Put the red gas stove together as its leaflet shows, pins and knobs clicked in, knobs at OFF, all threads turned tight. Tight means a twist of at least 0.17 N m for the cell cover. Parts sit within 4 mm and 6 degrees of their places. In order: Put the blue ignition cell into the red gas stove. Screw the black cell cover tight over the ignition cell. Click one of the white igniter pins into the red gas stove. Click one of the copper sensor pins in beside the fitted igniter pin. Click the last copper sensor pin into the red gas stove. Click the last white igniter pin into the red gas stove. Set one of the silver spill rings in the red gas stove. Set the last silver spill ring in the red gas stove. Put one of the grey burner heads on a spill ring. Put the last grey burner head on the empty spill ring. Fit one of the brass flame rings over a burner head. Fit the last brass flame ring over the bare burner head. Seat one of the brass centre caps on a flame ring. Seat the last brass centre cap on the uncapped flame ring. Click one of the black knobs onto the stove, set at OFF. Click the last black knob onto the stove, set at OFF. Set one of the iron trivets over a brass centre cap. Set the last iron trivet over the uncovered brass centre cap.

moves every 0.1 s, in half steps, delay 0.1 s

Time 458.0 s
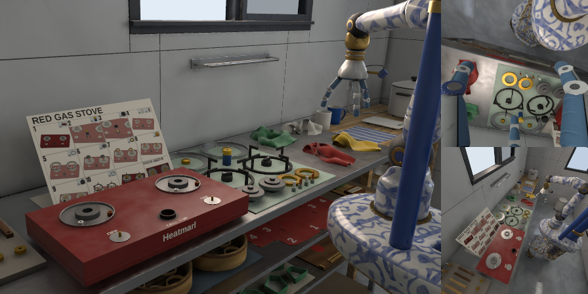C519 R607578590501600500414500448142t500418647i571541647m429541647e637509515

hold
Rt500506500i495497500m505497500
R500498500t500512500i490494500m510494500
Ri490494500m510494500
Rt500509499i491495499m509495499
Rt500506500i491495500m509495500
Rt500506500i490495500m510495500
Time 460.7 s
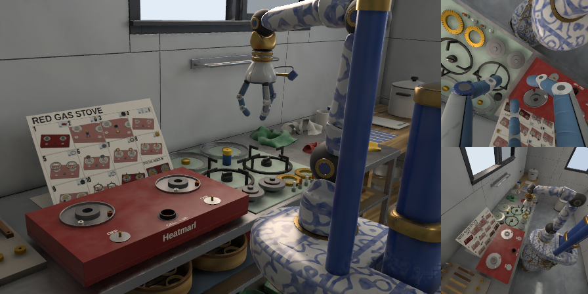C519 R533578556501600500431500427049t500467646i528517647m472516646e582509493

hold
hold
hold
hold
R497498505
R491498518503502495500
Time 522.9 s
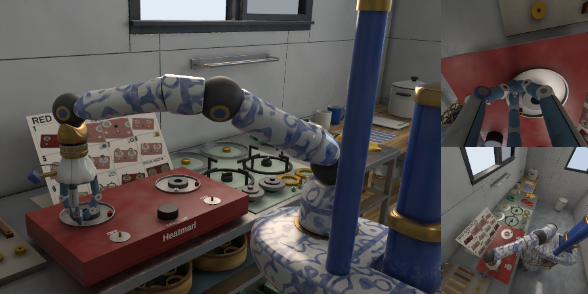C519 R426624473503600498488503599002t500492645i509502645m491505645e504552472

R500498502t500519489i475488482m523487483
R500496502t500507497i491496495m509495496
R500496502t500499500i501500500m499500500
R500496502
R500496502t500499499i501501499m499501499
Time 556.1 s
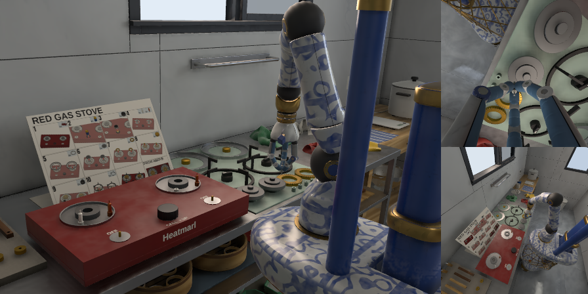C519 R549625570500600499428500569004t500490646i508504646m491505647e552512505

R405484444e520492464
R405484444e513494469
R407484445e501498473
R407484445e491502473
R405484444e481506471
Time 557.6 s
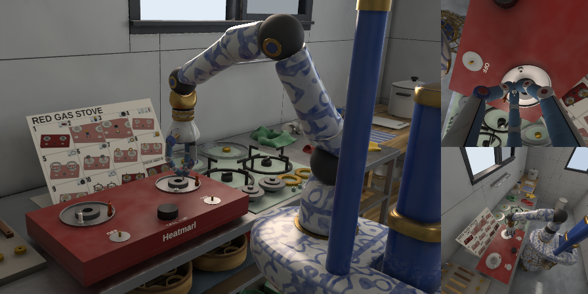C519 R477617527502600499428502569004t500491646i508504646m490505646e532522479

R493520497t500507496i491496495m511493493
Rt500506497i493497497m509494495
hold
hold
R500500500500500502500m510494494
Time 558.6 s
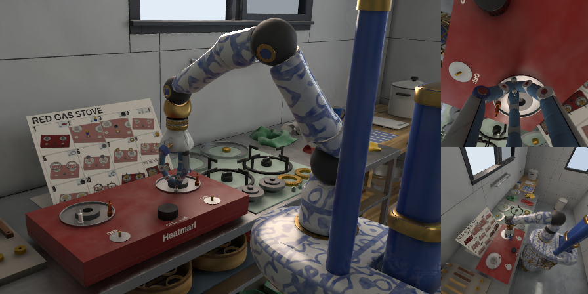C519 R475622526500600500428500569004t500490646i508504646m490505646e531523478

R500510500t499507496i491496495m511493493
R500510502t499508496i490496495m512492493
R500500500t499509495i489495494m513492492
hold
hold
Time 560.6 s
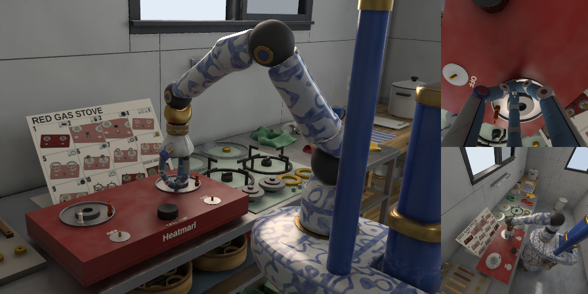C519 R475625526499600500428499569002t500492645i507504645m491505645e529524479

R500516502
R500510502
R500504502
R500500502
R500500502
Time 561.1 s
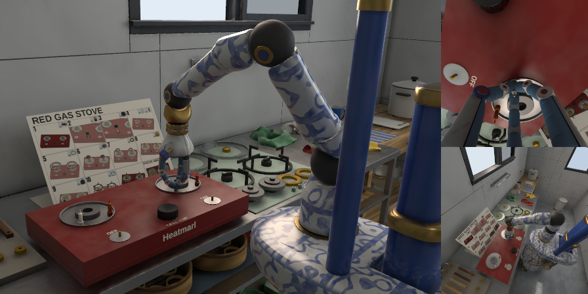C519 R475624526499600500428500569002t500491645i507503645m491505645e530523479

hold
hold
R500498502t500513493i483491489m517490489
Rt500499500i499500500m501500500
R500496500i501500500m499500500
R500496500t500499499i501501499m499501499
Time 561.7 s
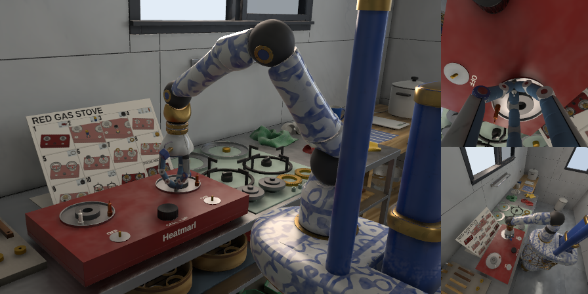C519 R475624526499600500428500569006t500489646i509504646m490505646e530523479

Rt500499499i501501499m499501499
R500496500t500498499i501501499m499501499
R500486502t500491500i509506500m492505500
R501474506t500485501i513508501m488507501
R503464526500494500500t500481501i517510501m484510501
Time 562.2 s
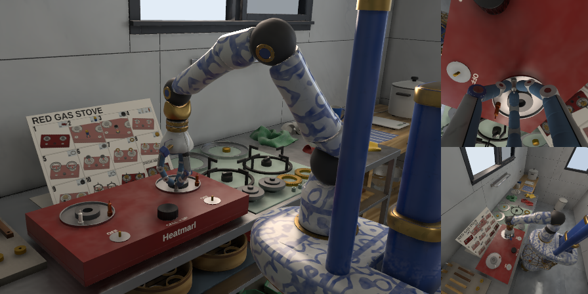C519 R475620526499600500428500569021t500481646i516508645m483509646e531522479

R505462550500488500500t500481501i517511501m483510501
R508474578500484498500t500483500i517510500m484510500e484504535
R509488598500480498500i512507500e467512544
R511502608500478500500t500494500i507504500e463518555
R513510609502476500500
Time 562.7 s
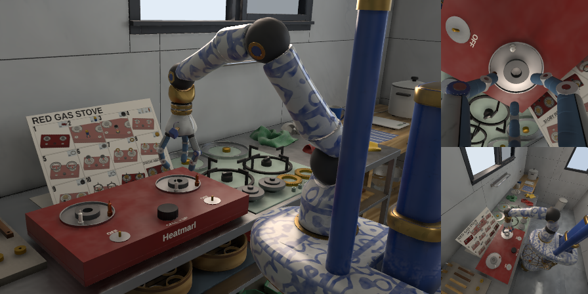C519 R477615548500600499417500557068t500458646i536521646m464521646e526524490

R513512609502476500500
R511512610502478500500
R511514608502478500500
R511514608502478500500
R511514610502478500500e475542576
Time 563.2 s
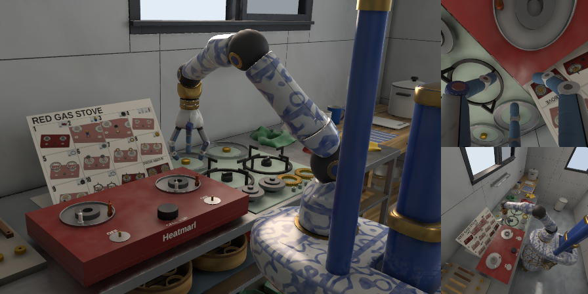C519 R480618578501600499407501537070t500457647i537521646m463522646e518532511

R513514607502478500500e481544578
R511514608500478502500e490548583
R511514608500478502500
R511516608502476500500
R509520606502476500500
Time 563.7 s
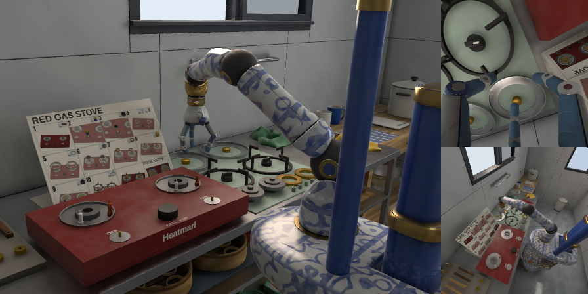C519 R483622607501600499401501516070t500457647i537521646m463522646e516547535

R508530604502478502500
R507540596500480502500
R504548570500482502500
R502554544502486502500
R498542521502492502500
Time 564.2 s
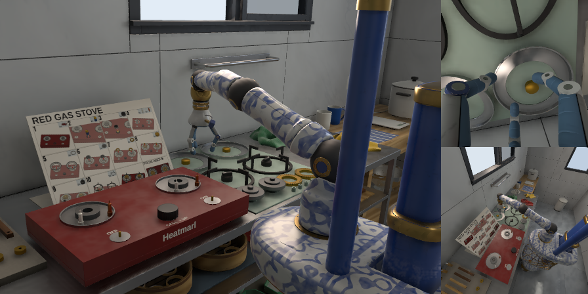C519 R485632628501600499400501499070t500457647i537521646m463522646e521566555

R497530507
R500514500
R500504498
hold
hold
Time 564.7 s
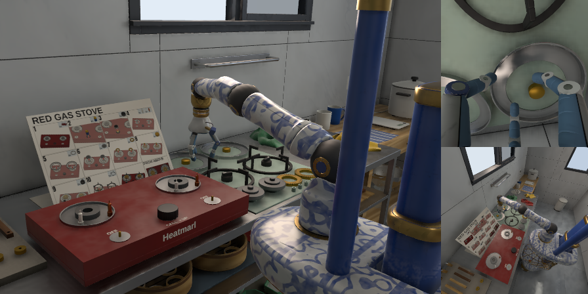C519 R485638630501600500400501497070t500457647i537521646m463522646e522571558

Rt500499500
Rt500489502i509505502m491505502
Rt500466499i529517499m471516499
Rt500447490i547527490m453527490
Rt500447481i549529481m451528481
Rt500464481i535520481m465520481
hold
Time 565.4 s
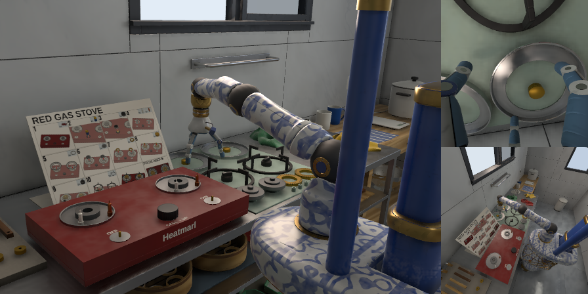C519 R485638630501600500400501497142t500402636i585549638m415549637e521570558

Rt500492493
Rt500493493i502501498m498501498
Rt500499497
R500500500t500503502i497499502m503498502
R500506500t500509507i492495506m508495506
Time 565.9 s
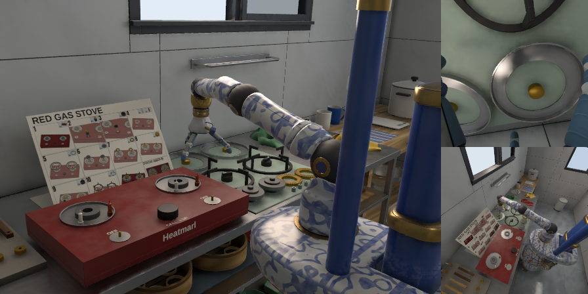C519 R485638630501600500400501497142t500391627i595555629m405555629e521570558

R500510498500500498500t500503503i495497504m504498504
R497512496499500496500t500518510i476486515m524487514
R497514496t500504503i497499502m503498502
R500516498t500504503i498499501
R500518498m494503496
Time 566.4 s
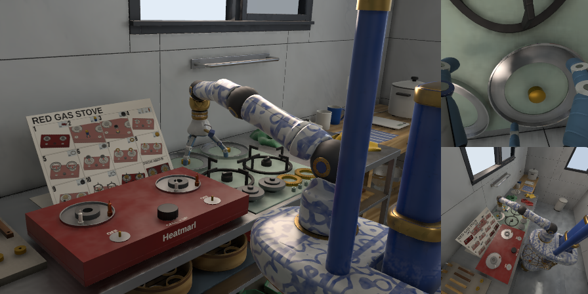C519 R485641629502600499400502497142t500404636i580547640m420546640e521572558

R500520498
R500518500
R500514500
R500510500
hold
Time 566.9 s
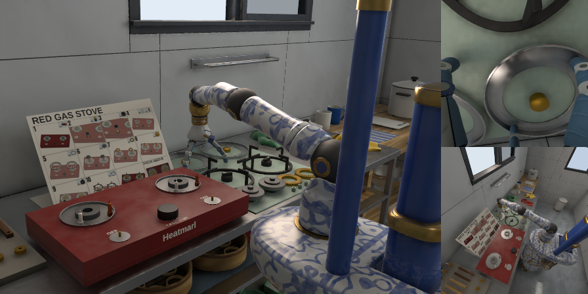C519 R485646629502600499400502497142t500402636i585549636m415549636e520574558

hold
Rt500496498i503501498m497502498
R500502500t500491493i509505494m490506493
Rt500489491i513507490m487508489
Rt500492493i512507490m488508489
Ri513506488m486506487
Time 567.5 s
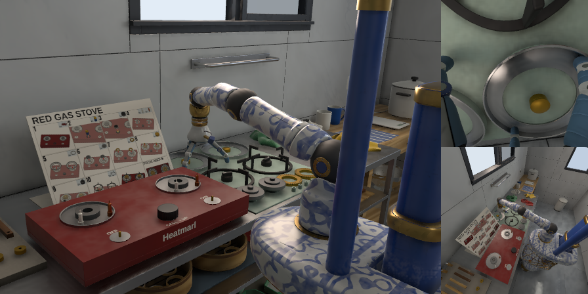C519 R485646629502600499400502497142t500393629i588553634m412553634e520574558

R500500500i515505487m485505486
Ri516504486m484505486
R500500500i517505484m483505484
Ri518505483m482505483
Ri519504482m481505482
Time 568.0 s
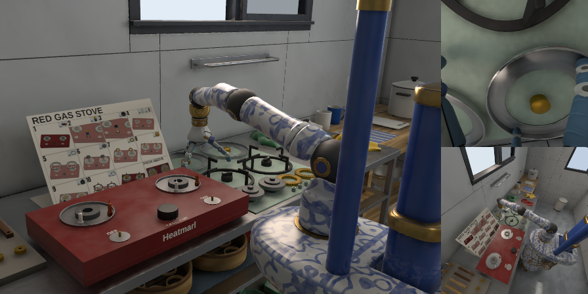C519 R485646629502600499400502497142t500391627i588557634m413557634e520574558

R500500500i520504481m480504480
Ri522503479m478504478
R500498500i522504478m477504477
R500488500i523505476m476504475
R500472500500498500500i523505475m475504474
R500450500500492500500i524505474m475504473
R502432498498486500500i525504472m474504471
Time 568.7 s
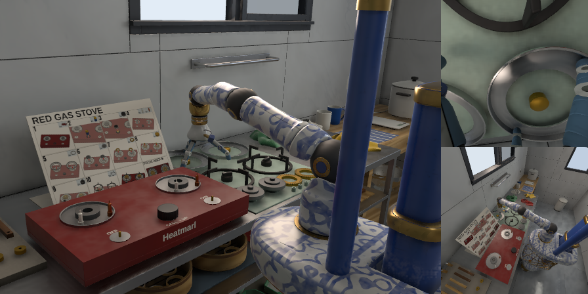C519 R485642629503600499400503496142t500391627i588557634m413557634e521572558

R511414492498480500500i526504471m472504469
R525404481498474500500i527504469m472503469e503432471
R540412462500470500500i528504468m473502470
R551430444500470500500i527503469m473502470
R551450424498470500500i527502470m474501471
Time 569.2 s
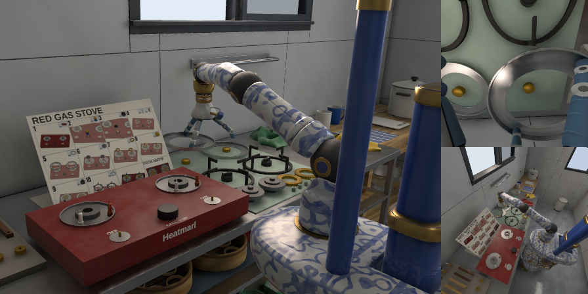C519 R491620623502600499404502473142t500391627i587557635m412556635e522551547

R543470409498470500500i526502471m474501471
R525486398498470500500i526501472m474500472
R507494391498470498500i526501472m474500472
R487496391498470498500i525500472m475501472e515448422
R473498395498470500500i525501473m476502473e514460430
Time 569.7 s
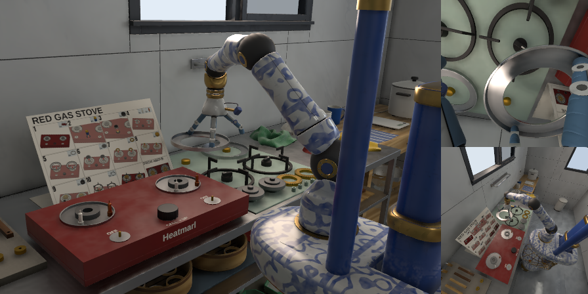C519 R498615597502600499415501447142t500391627i587551637m412550637e527529524

R463498397496470501500i524502473m476503473
R456498400496470501500i523503473m477503473
R449498406498470500500i522503474m477504474
R443498409498470500500i522504473m478504473
R439498409498470500500i522505473m478505473
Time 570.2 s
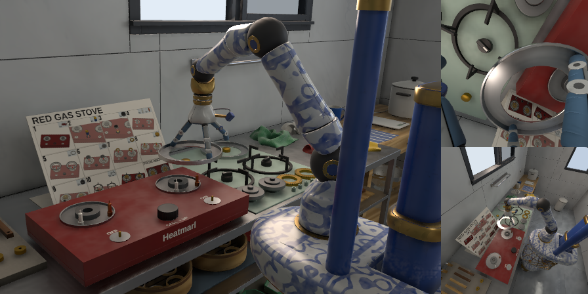C519 R487614571501600499434500425142t500391627i587547638m412547638e531522510

R438498412496470501500i522506473m478505473e494498467
R436498416496470503500i522506473m478506473e489502470
R432498417498468502500i521506474m479506474
R430498417498470502500i521506474m479506474
R429498419498470500500i521507474m479507474
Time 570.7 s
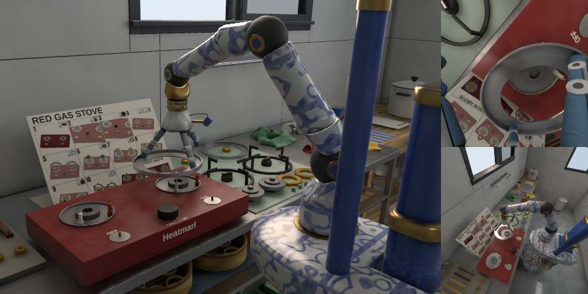C519 R469614547501600499459499409142t500391627i588548638m413548638e528523502

R427498422498470502500i521506474m479506474
R425498422498470502500i521506474m479506474
R428498423498470502500i521506474m479506474e464526478
R426498426496470503500i520506474m479506474e461532476
R424498424496470503500i520506474m479506474
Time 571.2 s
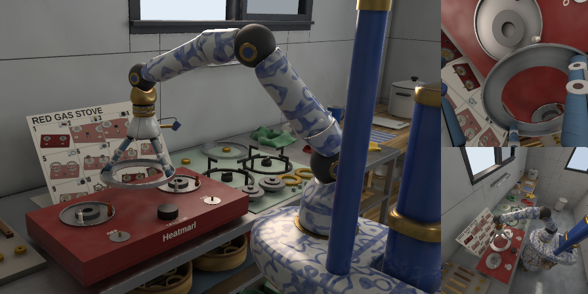C519 R449614525501600498486498401142t500391627i588549638m413549638e519529496

R422498426498470502500i520506474m480506474
R422500426498470502500i520506475m480506475
R424504428498470502500i520505475m480505475
R435506441498476502500i520505475m480505475
R449508452498482502500i520505475m480505475
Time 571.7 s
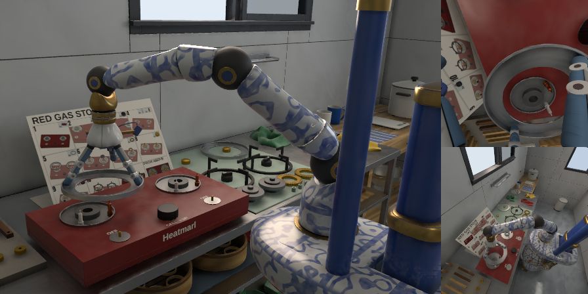C519 R428614505502600498514498401142t500391627i588551637m413551637e506544493

R468512471i520505475m480505475
R486516488i520505475m480505475
R496512499i520505475m480504475
R500502500498500500500i520505475m480504475
Ri520505475m480504475
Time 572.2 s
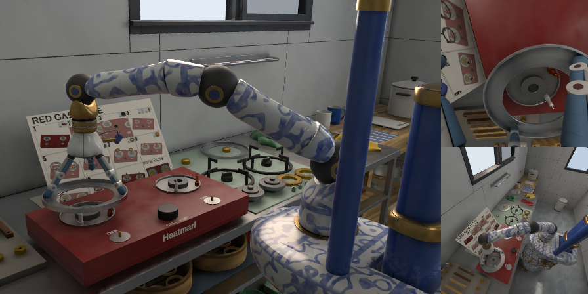C519 R422618500501600498520497402142t500391627i588551637m413551637e502549492

Ri520505475m480504475
Ri520505475m480504475
Ri520505475m480504475
R502504502i520505475m480504475
R503510504i520505475m480504475
R502514502i520504475m479504475
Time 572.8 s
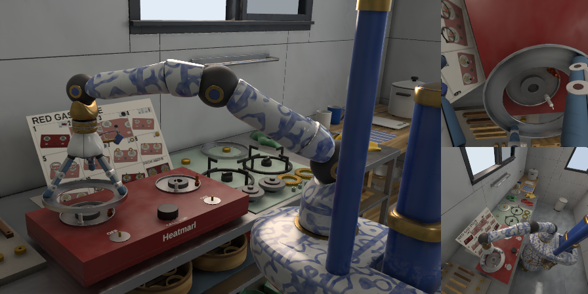C519 R423619500501600497520497402142t500391627i587551637m413551637e502549492

R500516502i520504475m479504475
R500522500i520504475m479504475
R502526500i520505475m479504475
R502526500i520505475m479504475
R502524500i520504475m479504475
